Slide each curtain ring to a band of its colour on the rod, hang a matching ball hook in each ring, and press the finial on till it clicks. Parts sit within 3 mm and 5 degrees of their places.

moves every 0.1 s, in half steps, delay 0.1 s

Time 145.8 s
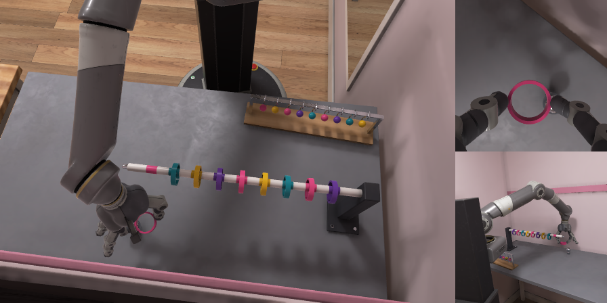C567 R440716294513599488412506453051t500460676i530606671m500534678r470609669e455600385

R404514558494490500500
R408518565494488500500
R414524571494488500500
R419526575494488500500
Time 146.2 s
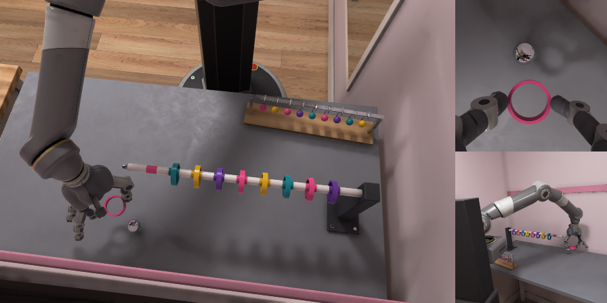C567 R418719306513598486416504446051t500460676i530606671m500534678r470609669e442601395

R423528579494488500500
R426532581494490500500
R429532581494490500500
R433532577492488500500e449518562
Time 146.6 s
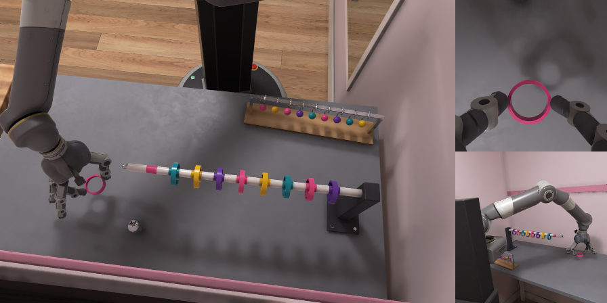C567 R399727326515597482422500437051t500460676i530606671m500534678r470609669e428603410

R449534559494490500500e460524550
R468538538497496500500
R487538515
R496532504
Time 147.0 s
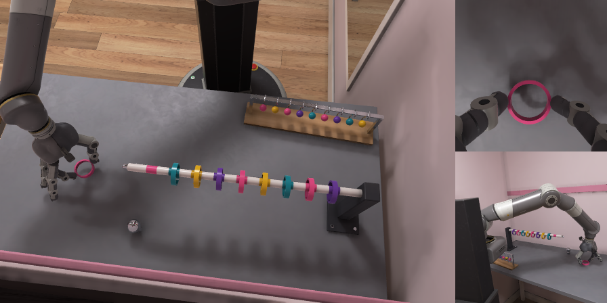C567 R389733337516596479426498433051t500460676i530606671m500534678r470609669e422607417

R500520500
hold
hold
Rt500504499m500495499r500504497
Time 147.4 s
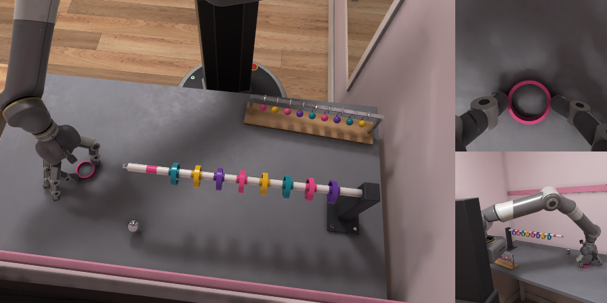C567 R388738337516597479426498433051t500460676i530606671m500534678r470609669e421611417

Rt500501500m500498500r500502499
Rt500499500m500501500r500501500
Rt500498500m500502500
Rt500496500m500503500
Rt500495500m500504500
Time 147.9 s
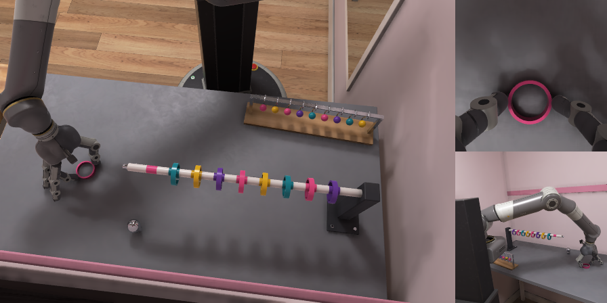C567 R388738337516597479426498433054t500459675i530606671m500536678r470609669e421611417

Rt500492500i500508494m500507499r500507495
Rt500492501i500513491m500506500r500511491
Rt500492501i500515489
Ri500511492r500509492
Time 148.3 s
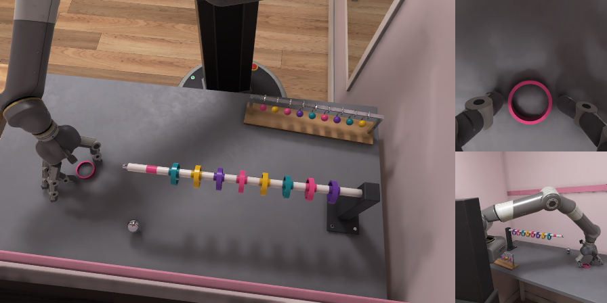C567 R389738337516597479426498433067t500453676i530615665m500543678r470614666e421611417

R500500500t500495500i500507495r500509493
R500494500506498505500t500497500r500508493
R501488499515500513500i500501499r500507494
R505490494524500522500t500503500
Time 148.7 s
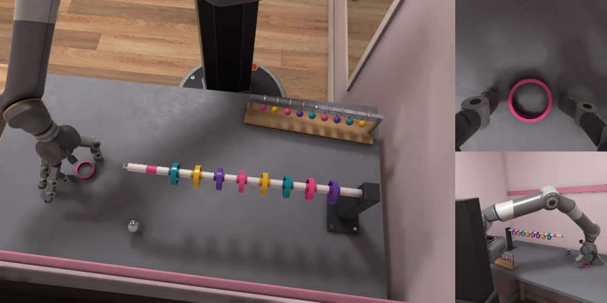C567 R388737338513598483426498433072t500448676i530623659m500543678r470619662e422610415

R507494493530500527500t500505500i500502498
R505498494535500532500t500505500r500505496
R504498493538500535500
R505498491538500535500t500502500i500503497
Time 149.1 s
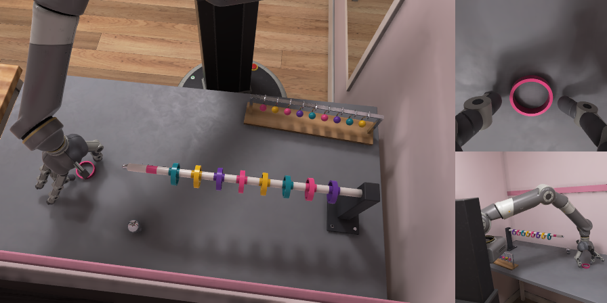C567 R389737337490599509426499433068t500452676i530622659m500543678r470624658e439606395

R505500491537500537500r500501499
R504500493536500535500
R505502494533500530500
R505508494525500523500
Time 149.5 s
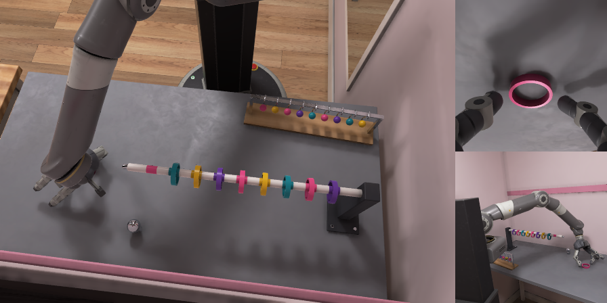C567 R389736336470590532426498433067t500453676i530622659m500543678r470625657e452614382

R504514496518500519500
R501512499
R500504500504500504500
hold
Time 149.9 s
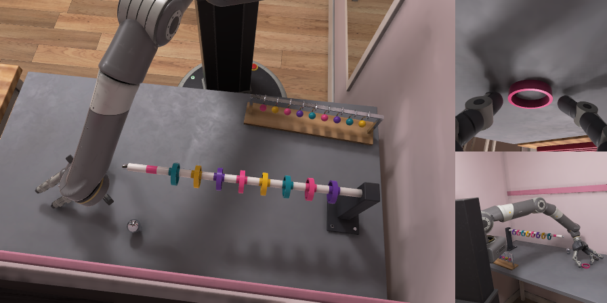C567 R390738336461582541426498433067t500453676i530622659m500543678r470625657e460624376

hold
R500502500t500504500i500503498m500496500
Rt500505500m500495500
Rt500505500m500495500
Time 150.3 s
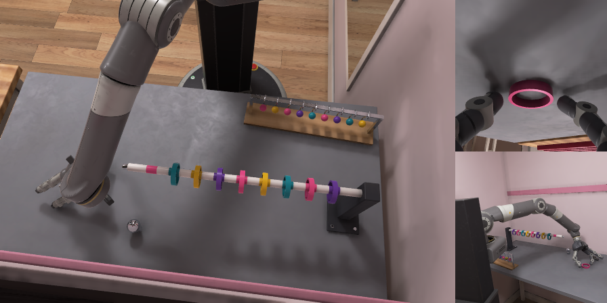C567 R390738336461582542426499433065t500454676i530623658m500542678r470625657e461626376

Rt500505500m500495500
Rt500505500m500495500
Rt500505500m500494500
Rt500506500m500494500
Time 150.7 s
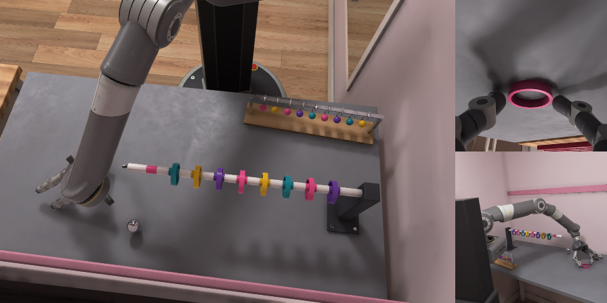C567 R390738336461582542426499433056t500457676i530625657m500536678r470625657e461626376

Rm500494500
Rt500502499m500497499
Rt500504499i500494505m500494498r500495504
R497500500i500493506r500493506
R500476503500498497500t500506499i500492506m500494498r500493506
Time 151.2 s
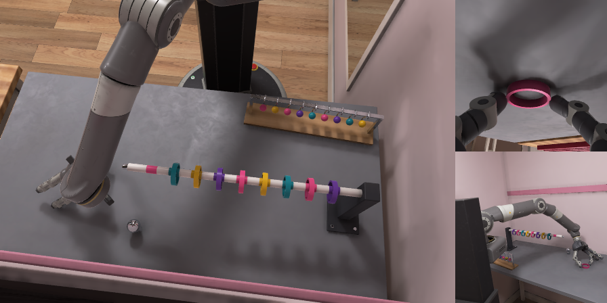C567 R390738336461582542426499433051t500458676i530620660m500532678r470621660e461625376

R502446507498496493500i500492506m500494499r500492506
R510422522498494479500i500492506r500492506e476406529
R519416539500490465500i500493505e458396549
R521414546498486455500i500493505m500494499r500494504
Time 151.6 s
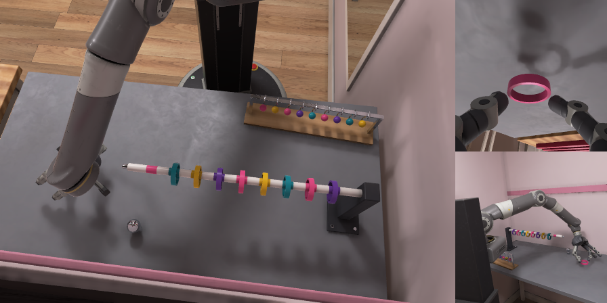C567 R392726339468586540429506430045t500461676i530612667m500529677r470613666e459613379

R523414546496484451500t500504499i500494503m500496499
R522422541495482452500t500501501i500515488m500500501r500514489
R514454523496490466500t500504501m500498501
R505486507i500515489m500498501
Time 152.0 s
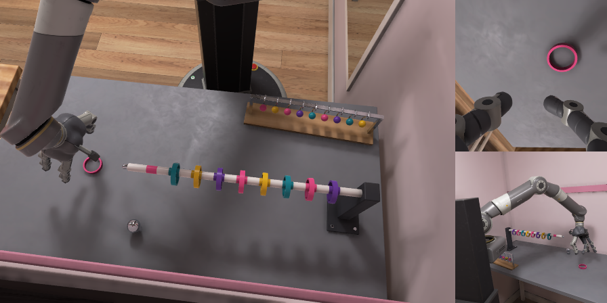C567 R397709349493594534444525421038t500465675i530615664m500526677r470617664e449593393

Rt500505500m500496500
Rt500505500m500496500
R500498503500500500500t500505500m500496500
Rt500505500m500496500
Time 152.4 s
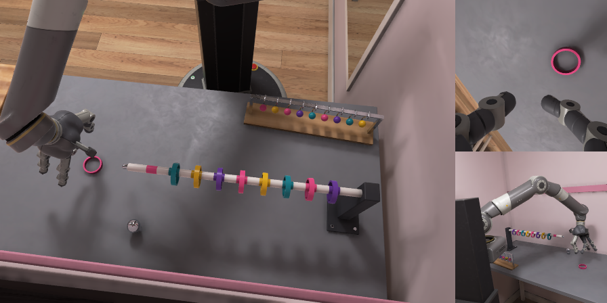C567 R397708349497594534445527421029t500470676i530625657m500522678r470624657e447592395

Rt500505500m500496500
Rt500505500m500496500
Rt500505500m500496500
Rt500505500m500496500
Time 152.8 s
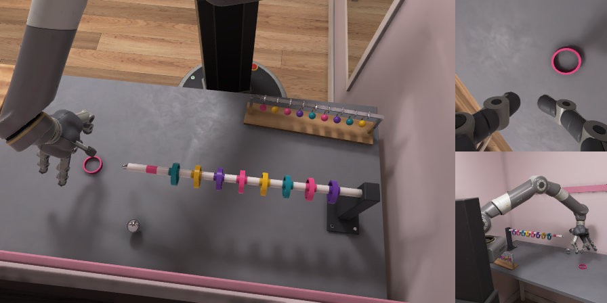C567 R397708349497594534445527421018t500476676i530625657m500517678r470624657e447592395

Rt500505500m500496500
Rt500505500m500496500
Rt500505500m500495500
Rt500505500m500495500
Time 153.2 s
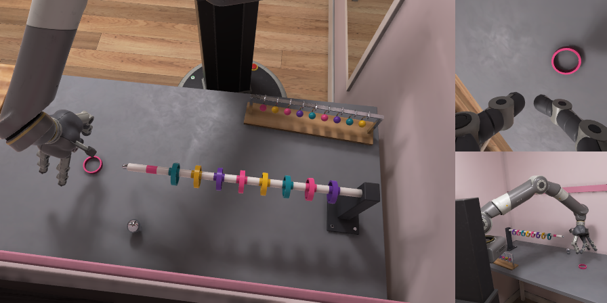C567 R397708349497594534445527421009t500481676i530625657m500513678r470624657e447592395

Rt500505500m500495500
Rt500505500m500496500
R490502502499494501500t500492500m500512500
R472506507499486504500t500483500m500522500
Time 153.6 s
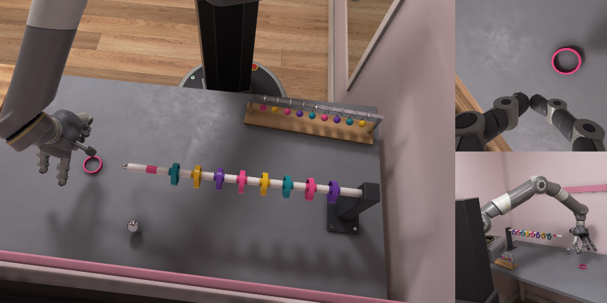C567 R397708349496594534445526420000t500486676i530625657m500508678r470624657e447592395

R452512514498476509500t500475500m500528500
R436518517496466513500t500474500m500526500
R427520518495460514500
R424524518494456516500
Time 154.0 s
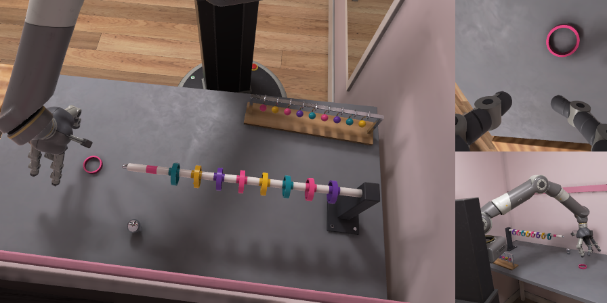C567 R383712352480594529465521409059t500458676i530625657m500541678r470624657e445591397

R426526516494452516500
R433526514492452515500
R442524510492452512500
R455526505491450510500
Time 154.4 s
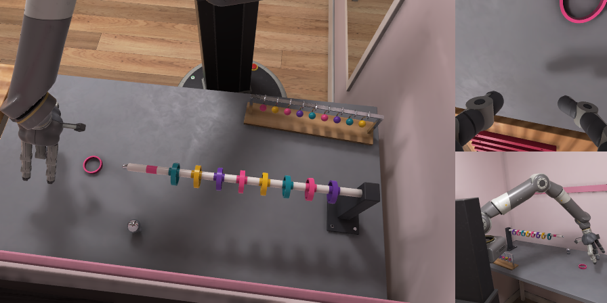C567 R369717355465592516494515401067t500454676i530625657m500544678r470624657e443590401

R467526500490450508500
R481522497492450506500e477492531
R491520495492450506500
R500518494495450506500
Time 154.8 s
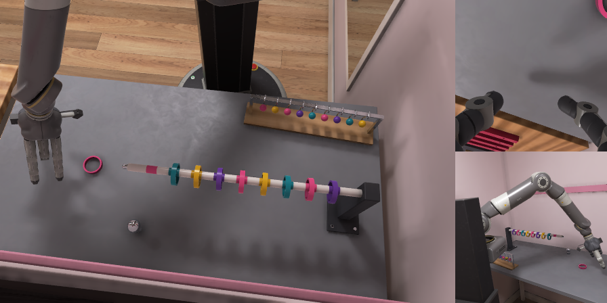C567 R362723354458591495531510405067t500454676i530625657m500544678r470624657e438588407

R511514491496450504500
R519510491496452504500
R525510493496452504500
R535510491494450503500
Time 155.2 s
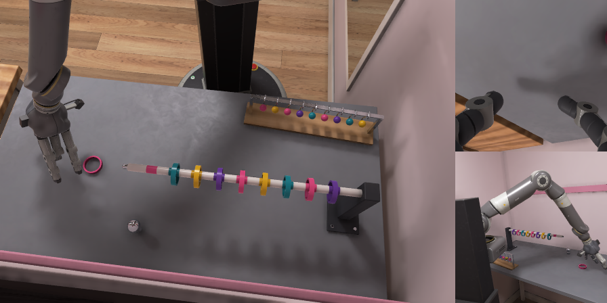C567 R365726352460589477564509424067t500454676i530625657m500544678r470624657e436587411

R542508492493450502500
R551508495491452498500
R556510495490452496500
R559510497490452496500
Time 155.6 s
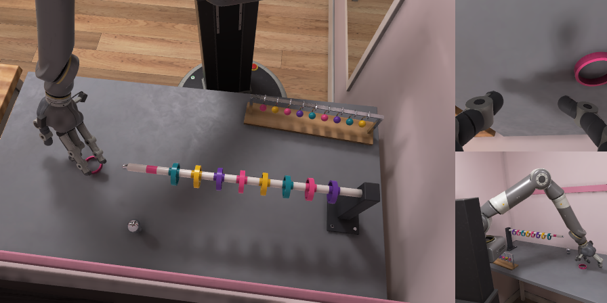C567 R376728350472587459588506453067t500454676i530625657m500544678r470624657e434585415

R565512497488454495500
R562510497490458493500
R554508500490464493500
R541506500491474495500
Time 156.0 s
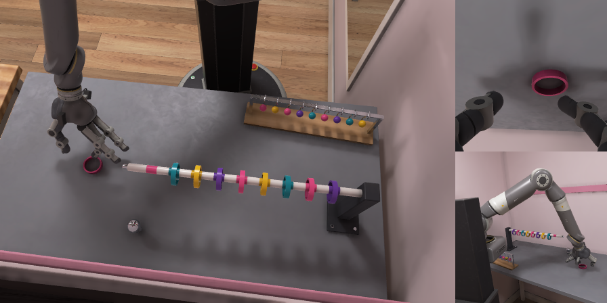C567 R390730349491584446599501485067t500454676i530625657m500544678r470624657e429586422

R524504500496484496500
R508502500
hold
R500500500500500500500
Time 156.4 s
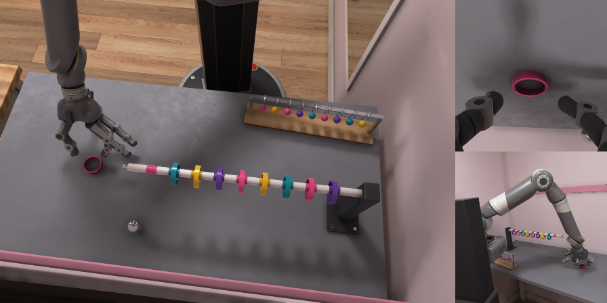C567 R394730349499582443600498495067t500454676i530625657m500544678r470624657e428587423

hold
hold
R499516489
R499532477
R500538473
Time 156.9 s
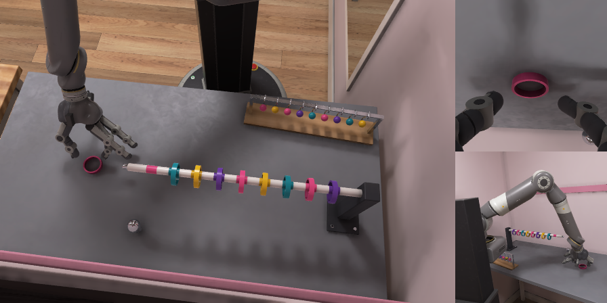C567 R394734346499582443600498495067t500454676i530625657m500544678r470624657e427591421

R500532476
R502518486
R500506494
hold
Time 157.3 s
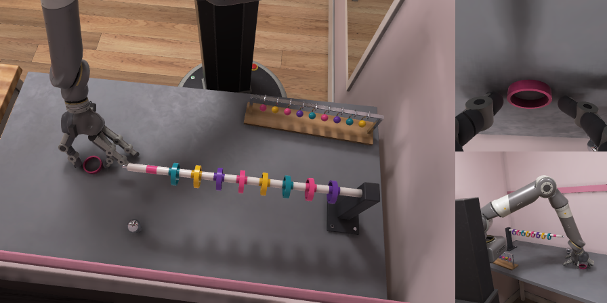C567 R394738343498582443600499495067t500454676i530625657m500544678r470624657e426595419

hold
Rt500504500m500496500
Rt500505500m500495500
R501502501m500495500
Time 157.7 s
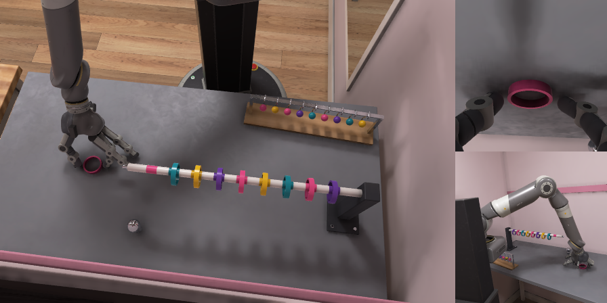C567 R394738343498582443600499495063t500455676i530625657m500541678r470624657e426595419

Rt500505500m500495500
Rt500505500m500495500
Rt500505500m500495500
Rt500505500m500495500
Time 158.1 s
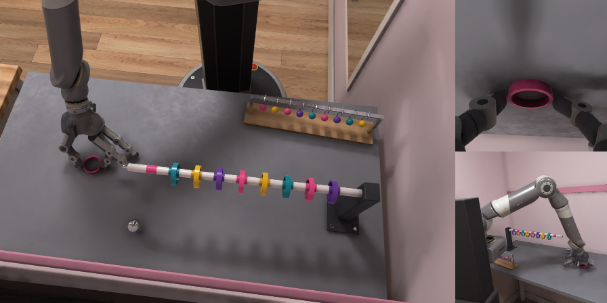C567 R394738343498582443600499495055t500458676i530625657m500536678r470624657e426595419

Rt500505500m500495500
Rt500501500m500498500
Rt500504499i500496504m500494498r500498502
R501498501i500493506r500494505
R503476500498500496500t500506499i500493506m500494499r500492506
